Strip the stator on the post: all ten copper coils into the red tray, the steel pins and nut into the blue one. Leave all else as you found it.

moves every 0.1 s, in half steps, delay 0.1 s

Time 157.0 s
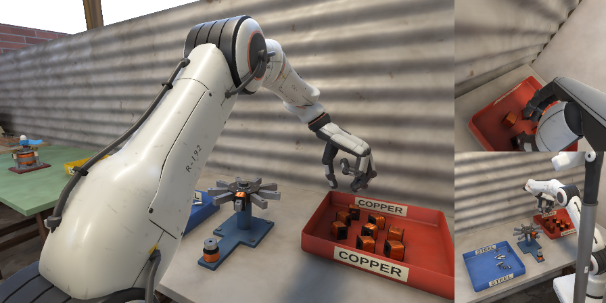C514 R583573428501600501595499470035t521538677i534595678m510595678r486557593l470555584e500491345

R399460470498496502500
R399462472498494502500
R401464471
R401466471498496502500
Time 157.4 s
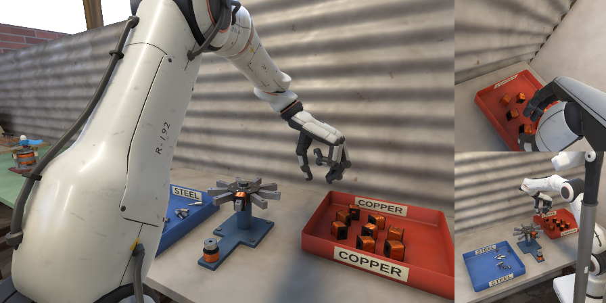C514 R562564422501600501597499474035t521538677i534595678m510595678r486557593l469555585e488478333

R397470470498494502500
R397478470497494504500
R395488470499496504500
R395496470499496504500
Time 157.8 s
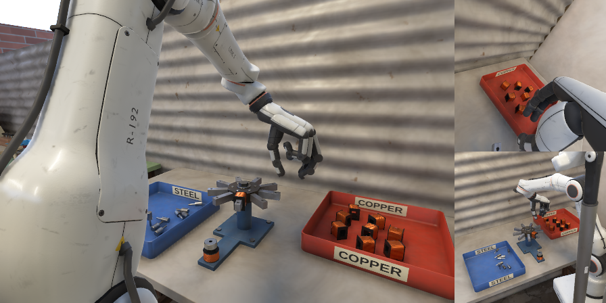C514 R540558416501600501598499478035t521538677i534595678m510595678r486557593l469555585e478470322

R397502470
R403508471
R428518479
R461528488
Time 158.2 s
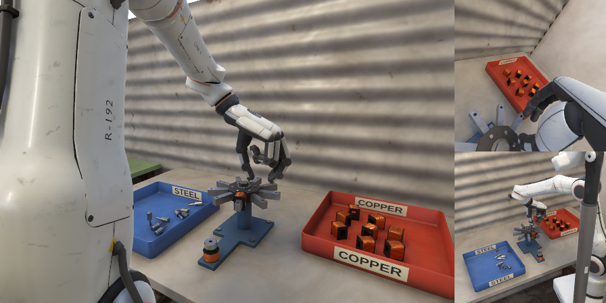C514 R518560409501600501598499479035t521538677i534595678m510595678r486557593l469555585e470466312

R487532494
R497532495
R498522488
R496510475500498500500
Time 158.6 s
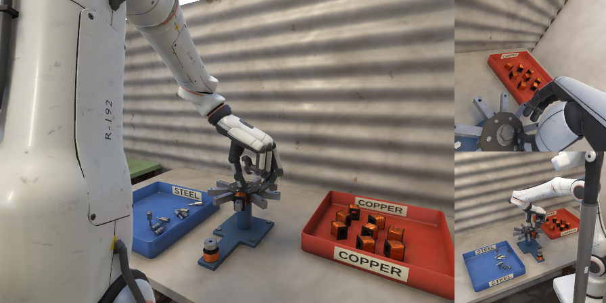C514 R515566408500600501598500479035t522539677i534595678m510595678r486557593l469555585e470466313

R494504463
R491502456
R489496468t497499500
R488484488
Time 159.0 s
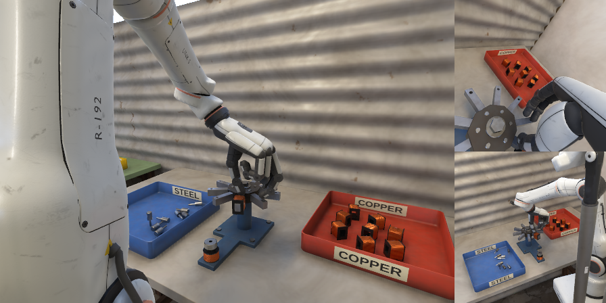C514 R514566402500600501598500480035t522539677i534595678m510595678r486557593l469555585e469465307

R478482497
R464488495t501500500
R464500484
R472508473
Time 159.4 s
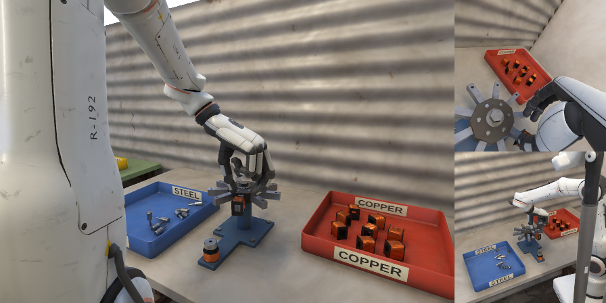C514 R508563400500600501598500480035t521538677i534595678m510595678r486557593l469555585e468464304

R484514473
R492518485
R499520494
R500516498
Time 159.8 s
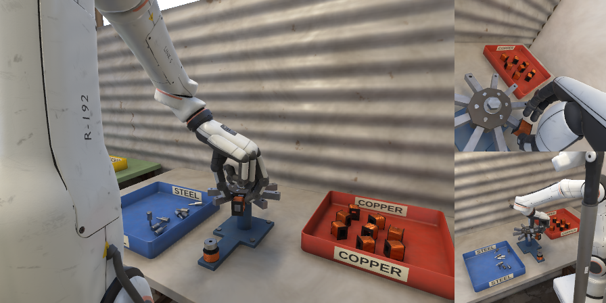C514 R505567396500600501598500480035t522538677i534595678m510595678r486557593l469555585e468464301

R502508498
hold
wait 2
Rt500504500i500497500m499497500
R500500498t500505500i500496500m499495500
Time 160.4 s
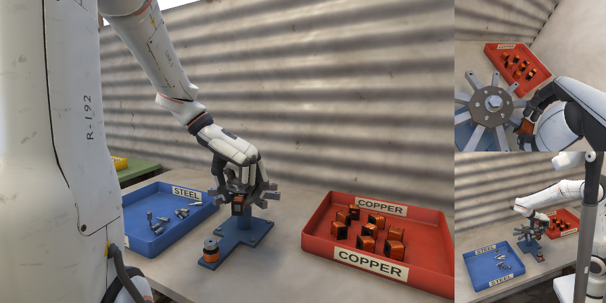C514 R505569397500600500598500480035t522538677i534594678m509595678r486557593l469555585e468464302

Rt500505500i500496500
Rt499504500i500496500m500496500
Rt500501500i500501500m501500500
Rt500506498i500499499m500498499r500500499l501501498
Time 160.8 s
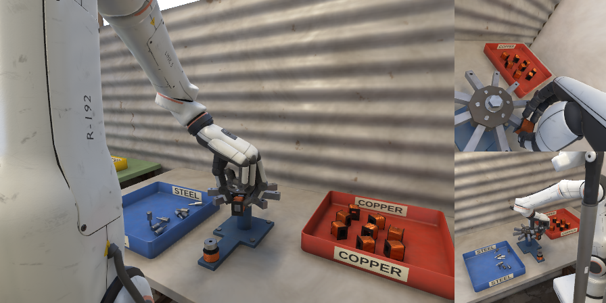C514 R505569397500600500598500480027t522542677i534591678m509590678r486557593l469555585e468464303

Rt501511497i499496499m500496498r500500496l501501496
Rt501512497i499494499m499494498r500500496
R501498494r500500496l501501496
R497498479i499494498m500493498r500500496l501501496
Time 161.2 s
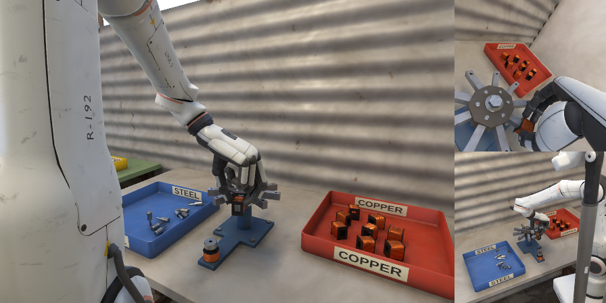C514 R505569397500600500598500480025t522544676i533590678m509590678r486557590l470556581e468464302

R495498467m500494498r500500496
R492498458t501512497r500501496l500501497
R492490460r500501496l500501497
R495466469
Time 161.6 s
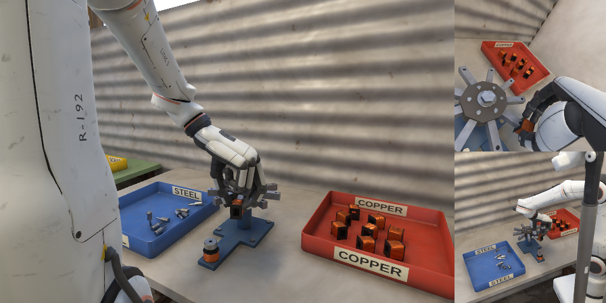C514 R504569391500600501598500480025t522543676i533590678m509590678r486557585l470557577e467463297

R499444482r499501497l500501497
R507436493498502500500
R524444502498504502500r499502498
R557460509500506502500
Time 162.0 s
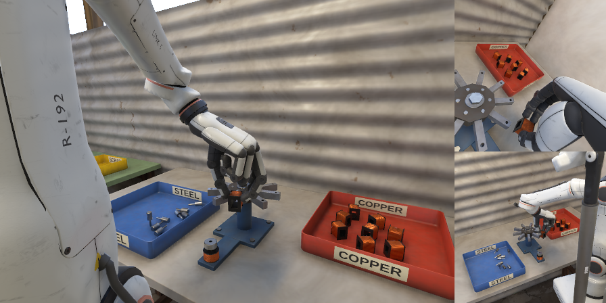C514 R503559386500600501598500480025t522543676i533590678m509590678r486558581l469559573e467463289

R589478514500508500500
R603492516500510500500r500502499l500501499
R609500517500512498500
R609512517500512498500
